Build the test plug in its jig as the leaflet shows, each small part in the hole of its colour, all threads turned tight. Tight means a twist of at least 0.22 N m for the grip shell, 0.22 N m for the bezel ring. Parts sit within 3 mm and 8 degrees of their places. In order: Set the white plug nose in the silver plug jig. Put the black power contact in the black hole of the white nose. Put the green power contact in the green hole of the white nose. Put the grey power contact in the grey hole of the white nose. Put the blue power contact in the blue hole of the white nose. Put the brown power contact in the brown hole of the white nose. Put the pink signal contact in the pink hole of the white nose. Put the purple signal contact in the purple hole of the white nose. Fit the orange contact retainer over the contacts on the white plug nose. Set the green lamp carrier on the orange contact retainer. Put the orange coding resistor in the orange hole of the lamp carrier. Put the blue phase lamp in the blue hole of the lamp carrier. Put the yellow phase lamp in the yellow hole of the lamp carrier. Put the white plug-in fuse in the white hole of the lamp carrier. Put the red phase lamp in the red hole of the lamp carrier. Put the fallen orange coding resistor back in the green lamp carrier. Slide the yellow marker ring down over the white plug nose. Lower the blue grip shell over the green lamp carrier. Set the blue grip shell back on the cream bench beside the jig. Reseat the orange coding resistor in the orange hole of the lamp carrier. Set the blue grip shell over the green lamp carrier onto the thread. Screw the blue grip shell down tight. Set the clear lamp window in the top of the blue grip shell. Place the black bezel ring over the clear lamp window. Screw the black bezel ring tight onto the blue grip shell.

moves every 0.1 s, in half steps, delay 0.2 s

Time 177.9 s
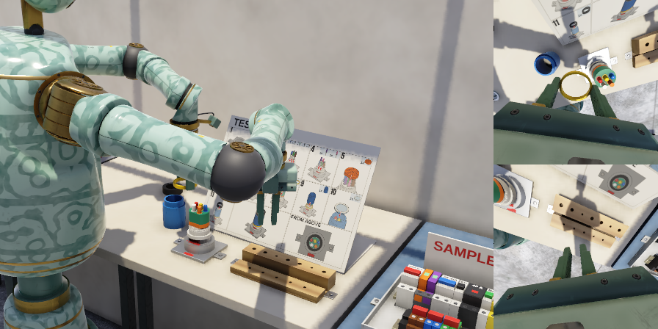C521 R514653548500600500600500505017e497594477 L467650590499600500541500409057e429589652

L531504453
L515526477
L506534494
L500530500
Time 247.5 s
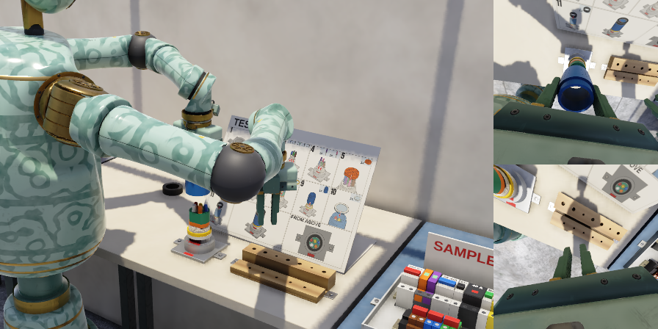C521 R514653547500600500599500513017e497594477 L473644580499600499580500440058e435581642

L498518499
hold
hold
hold
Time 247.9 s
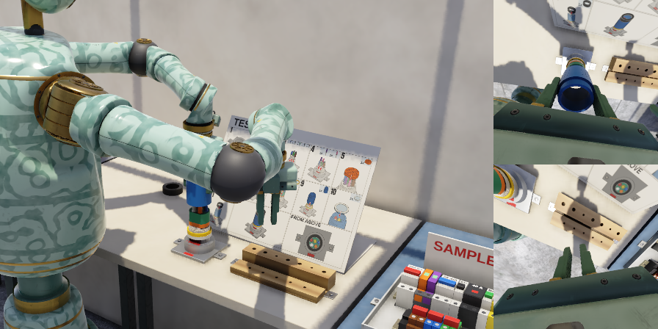C521 R514653548500600500599500513017e497594477 L473648580499600499581500441058e435584642

hold
L500504500
L500510500502500499500
L500512500
L500514500
L500516500
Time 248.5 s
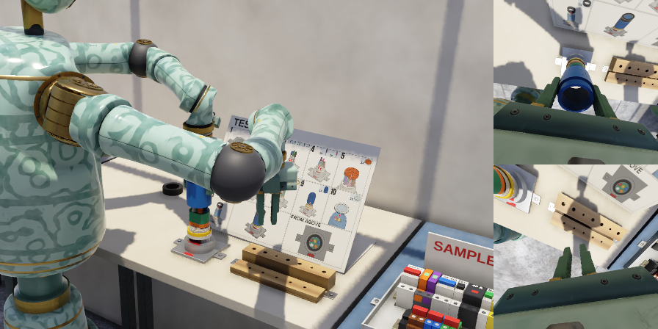C521 R514653548500600500599500513017e497594477 L473650580500600500580500441058e435585641

L498514499
L498506499
hold
hold
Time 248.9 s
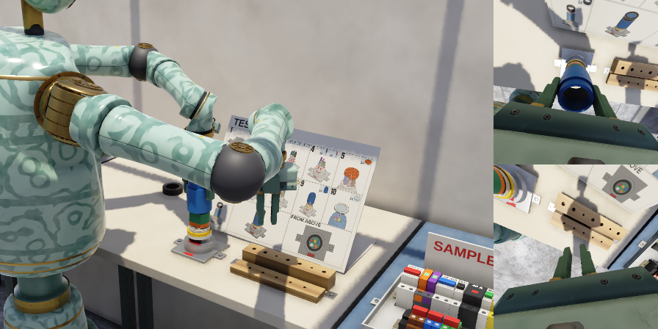C521 R514653548500600500599500513017e497594477 L473653580500600500580500441058e435587641

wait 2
L500502500
L499504502
L498506501
L498508499
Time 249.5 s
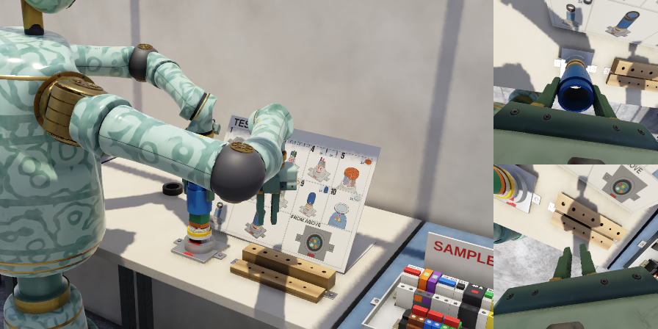C521 R514653548500600500599500513017e497594477 L474653580500600500581500441058e435588641

L498510499
L500512500
L500514500
L498514499
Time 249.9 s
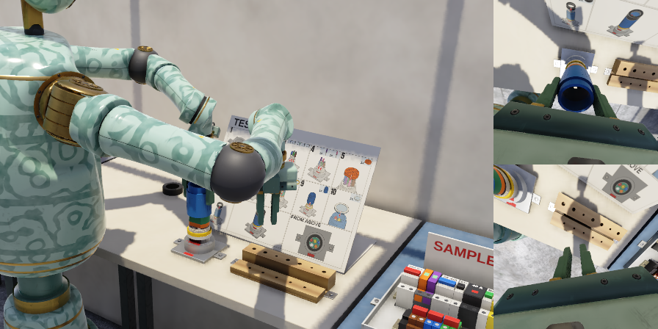C521 R514653548500600500599500513017e497594477 L473656580500600500581500441058e435590641

L498512499
L498510499
L500506500
hold
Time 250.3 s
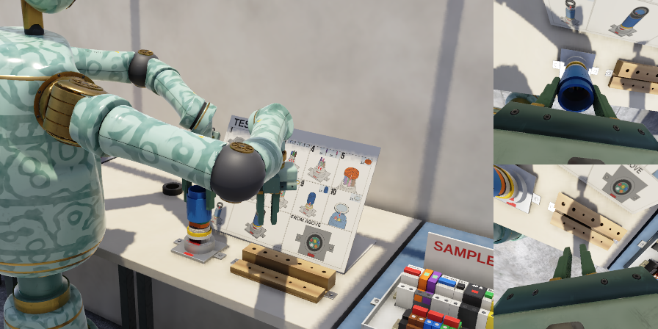C521 R514653548500600500599500513017e497594477 L473659580500600500580500441058e435592641

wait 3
L498500501
hold
L498502499499500502500
L498504499
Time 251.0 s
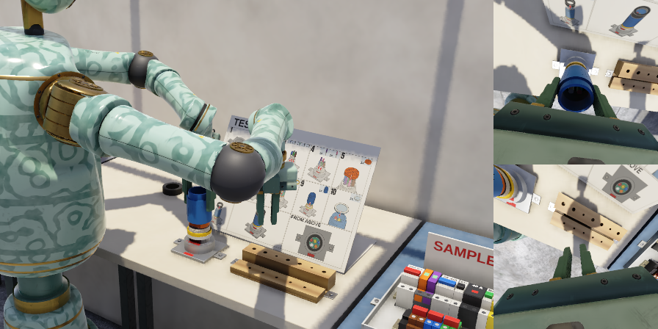C521 R514653548500600500599500513017e497594477 L473659580500600500581500441058e434592641

L500504500
L500504500
L498506499
L498506499
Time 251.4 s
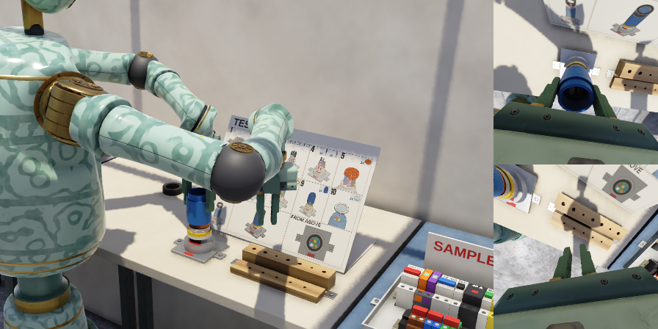C521 R514653548500600500599500513017e497594477 L473660580499600500581501441058e434593641

L498504499
L499504498
hold
L500502500
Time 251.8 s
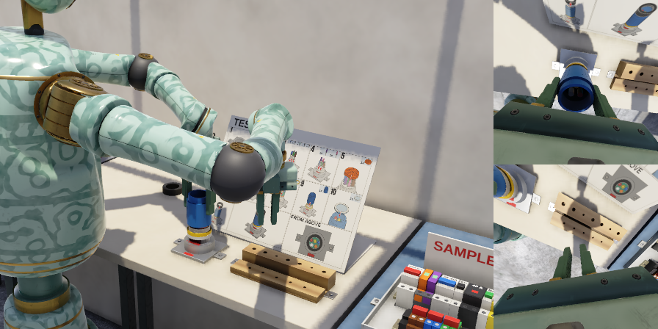C521 R514653548500600500599500513017e497594477 L473662580499600500581501441058e434594640

hold
hold
hold
hold
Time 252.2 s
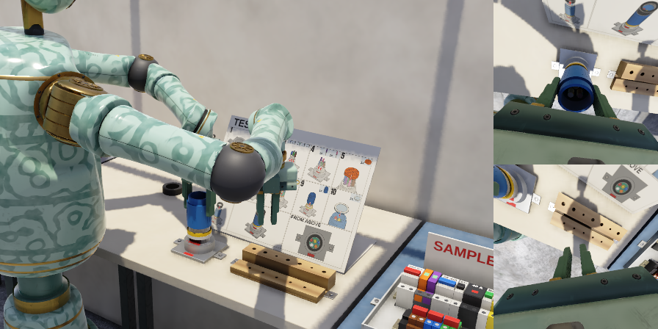C521 R514653548500600500599500513017e497594477 L473662580499600500580501441058e434594640

hold
L498500499
L498502499
hold
L500502500
L500504500
hold
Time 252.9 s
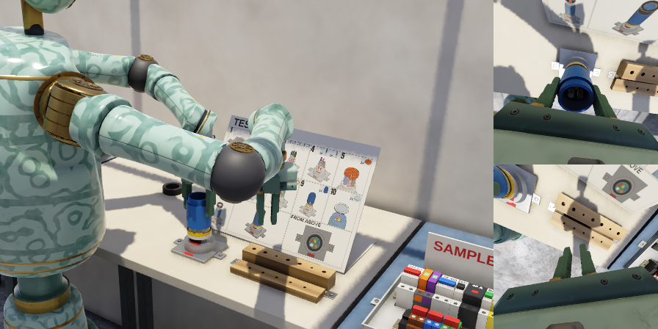C521 R514653548500600500599500513017e497594477 L473663580499600500581501441058e434594640

L498502501
hold
L498500499500500500500
hold
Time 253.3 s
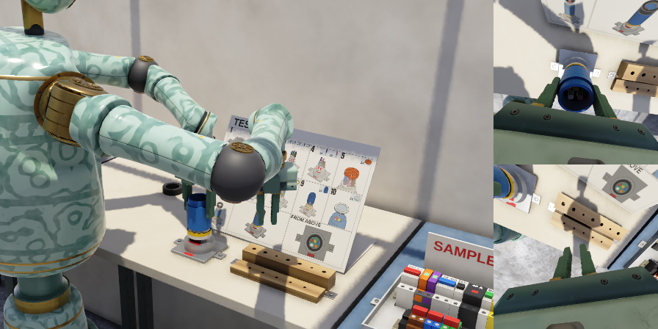C521 R514653548500600500599500513017e497594477 L473664580499600500580500441058e434595640

hold
L498502499500516500500
L498506499500538500500
L498506499500566500500
L498508499500590500500
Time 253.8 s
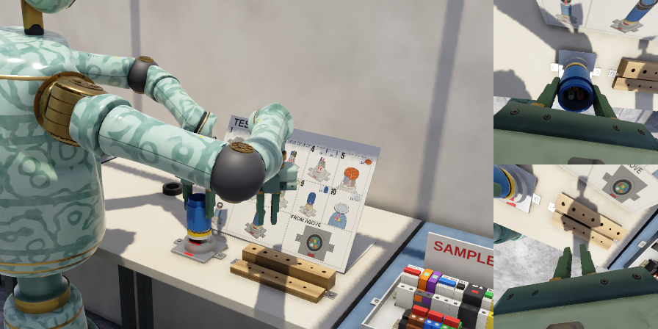C521 R514653548500600500599500513017e497594477 L473664580500600500571500430058e434596640

L498508499500604500500
L498508501500606500500
L498508499500604500500
L498508499502606501500e491534495
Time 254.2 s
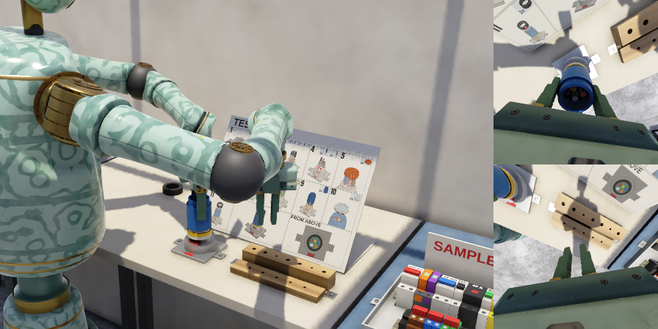C521 R514653548500600500599500513017e497594477 L473664580500600500506500400058e433600641

L498508499502606501500
L498510501499602502500
L498512501499578502500
L498514499502548501500
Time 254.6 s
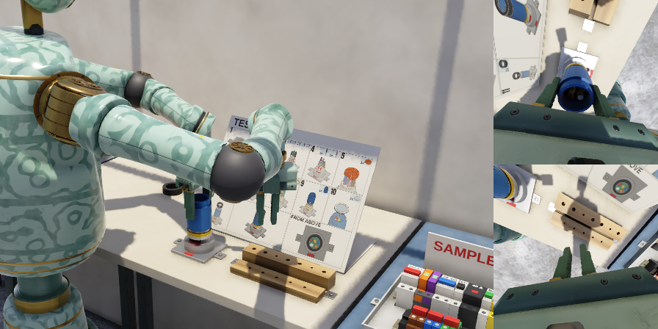C521 R514653548500600500599500513017e497594477 L473664580501600500433500426058e431606640

L498516499502526501500
L498516501500508500512
hold
hold
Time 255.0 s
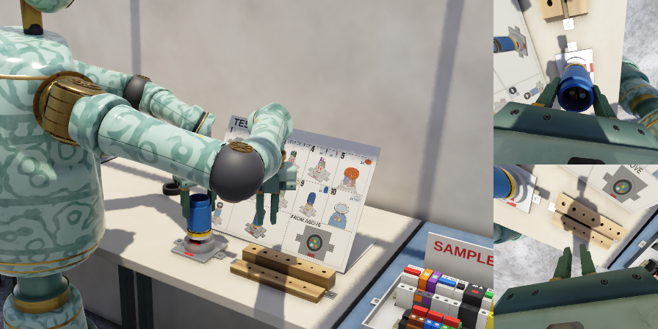C521 R514653548500600500599500513017e497594477 L473664580501600500418500443069e431607640

hold
hold
hold
hold
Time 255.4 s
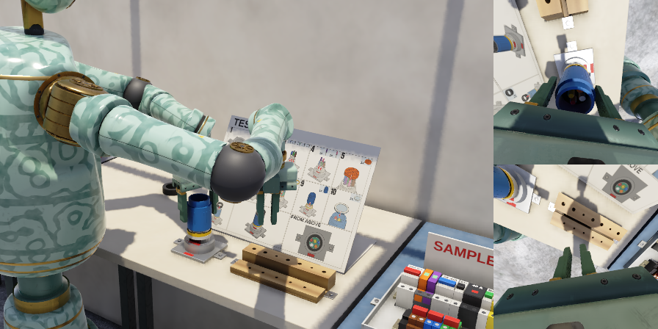C521 R514653548500600500599500513017e497594477 L473666580501600500418500443070e430608640

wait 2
L500490500500484500500
L500484500500464500500
L499488498500436500500
L500494500500410500500
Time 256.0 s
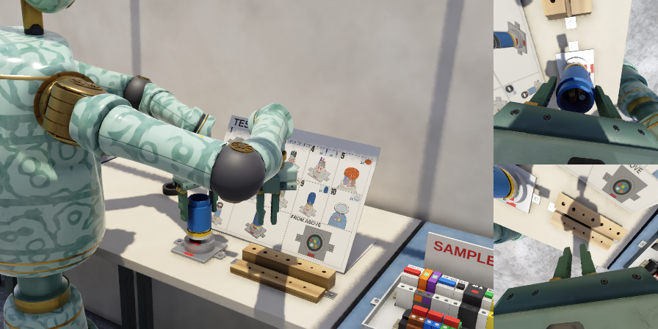C521 R514653548500600500599500513017e497594477 L473664580501600500426500433070e431607640

L500498500498398499500
L500500500498396499500
L498500499500398500500
L498498499500398500500
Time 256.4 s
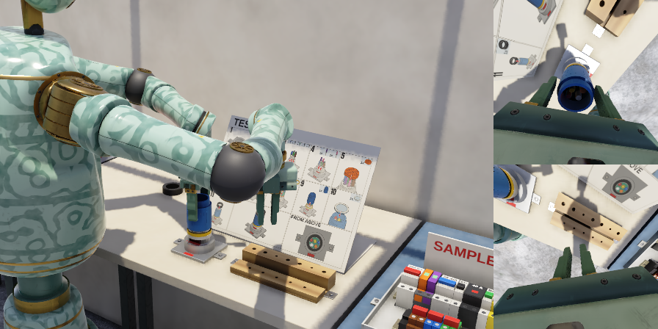C521 R514653548500600500599500513017e497594477 L473664580500600500491500400070e432602641

L498498499500398500500
L500498500500398500500
L500500500500398500500
L500500500498398499500
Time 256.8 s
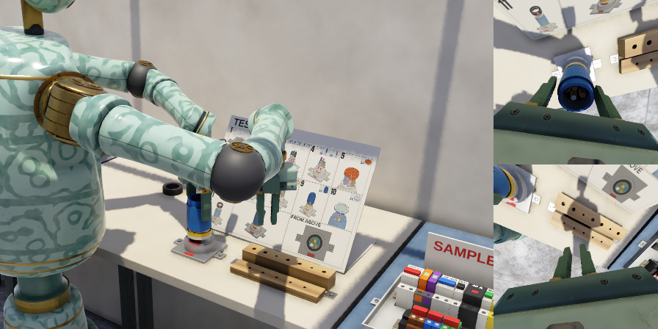C521 R514653548500600500599500513017e497594477 L473664580500600500564500423070e434597640

L500498500498396499500
L498498499500398500500
L499498498500398500500
L500500500500398500500
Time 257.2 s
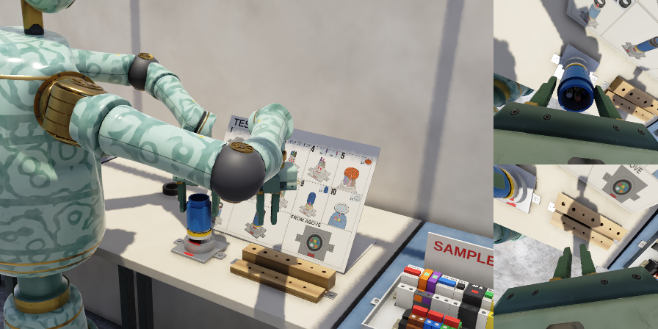C521 R514653548500600500599500513017e497594477 L473664580500600500600500491070e435592640

L500500500500400500500
L498498499498398499500
L498498499498398499500
L500498500500398500500
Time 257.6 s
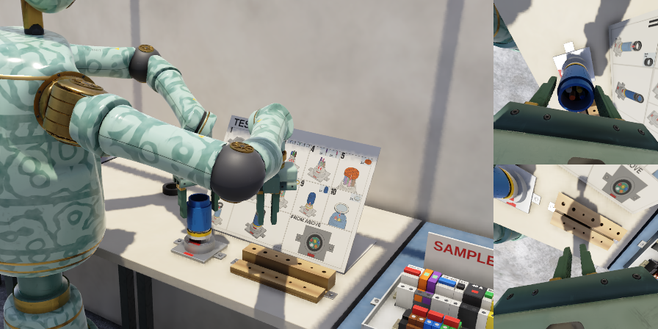C521 R514653548500600500599500513017e497594477 L473664580500600500576500564070e436586639

L500498500500398500500
L498498499500404500500
L498498499500440500500
hold
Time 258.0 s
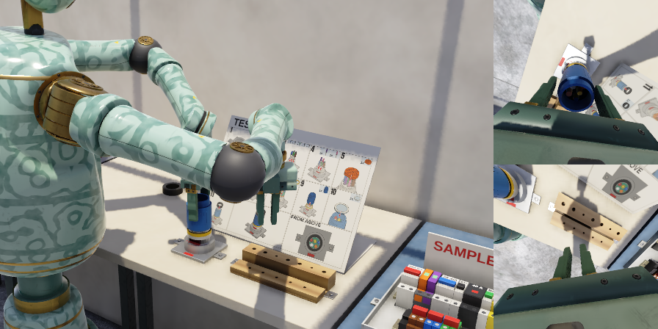C521 R514653548500600500599500513017e497594477 L473664580500600500510500600070e437580637

hold
hold
L500502500
L499502502500500500497
L499500502500500500496
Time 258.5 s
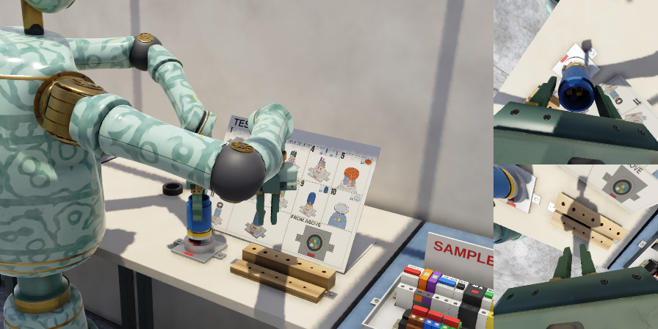C521 R514653548500600500599500513017e497594477 L473664580500600500501500600070e437580636

L500500500500500500497
hold
L498500499500500500497
hold
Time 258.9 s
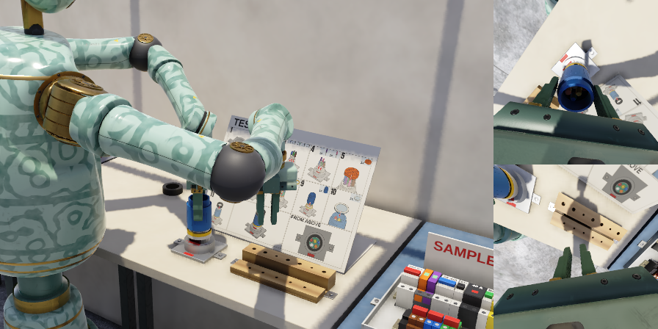C521 R514653548500600500599500513017e497594477 L474664580500600500501500600064e437580636

L500498500500500500497
L500498500
L500498500500500500497
hold
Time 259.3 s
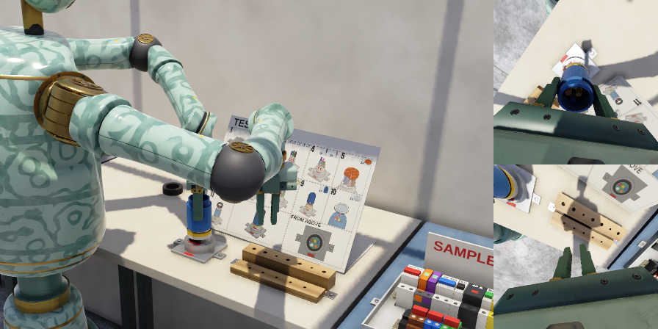C521 R514653548500600500599500513017e497594477 L474664580500600500501500600059e437580636

hold
L500498500500500500496
L500498500500500500508
hold
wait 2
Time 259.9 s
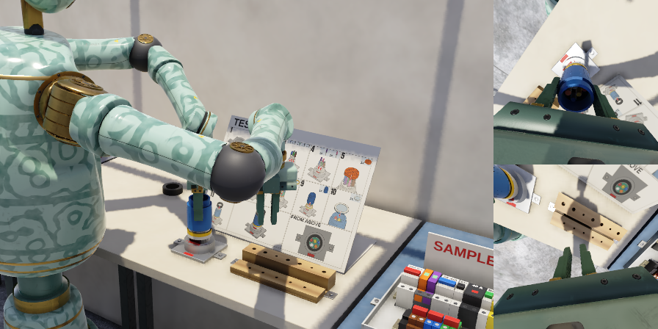C521 R514653548500600500599500513017e497594477 L474664580500600500501500600059e437580636

hold
L498502499500516500490
L498506499500538500500
L498506499500568500500
L500506500500594500500
L500506500500606500500
